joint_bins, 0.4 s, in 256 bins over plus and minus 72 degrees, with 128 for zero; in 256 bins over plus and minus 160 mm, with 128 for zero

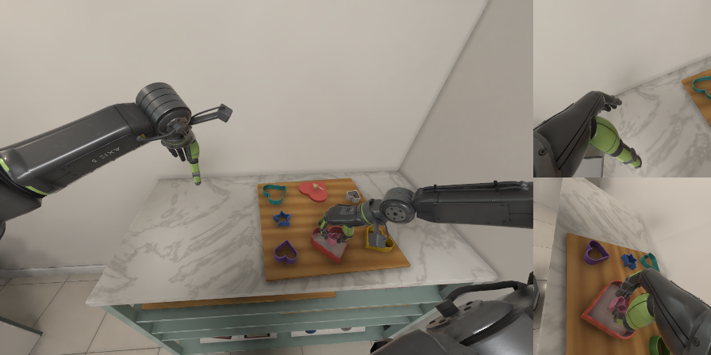R joints 6 103 -37 124 87 -20 -7, 351 -352 64, 2 -1 -100, 82 57 1, 24, tips 15 26 124, 24 64 125, 6 66 126, -10 43 56, -22 42 51. L joints 97 13 -80 83 -119 89 -112, 569 -10 272, 0 0 -100, -100 0 0, 96, tips 15 12 123, 21 -106 124, 4 -106 125, -13 -107 122, -28 -104 102. Torso joints 463. Base. Camera 103 -34 583, 72 -29 -63, -37 -93 0

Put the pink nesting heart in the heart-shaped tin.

126 123 127 126 120 128 132 24 128 126 129 128 129 128 128 128 128 128 128 128 128 128 128 128 128 128 128 128 128 128 255 128 128 128 128 128 128 128 128 128 128 128 128 128 128 128 128 128 128 128
